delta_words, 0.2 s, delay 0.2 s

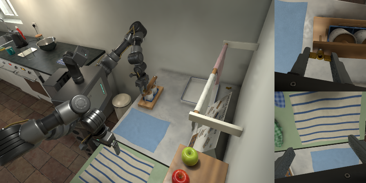R -244 695 410, 0 100 0, -89 0 45, 110. L -73 844 960, 0 100 0, 59 0 80, 41. Base. Camera 1026, -10 66 75, 99 14 0

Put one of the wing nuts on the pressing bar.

R right 0 L down 2 away 1 close 5 B500500500
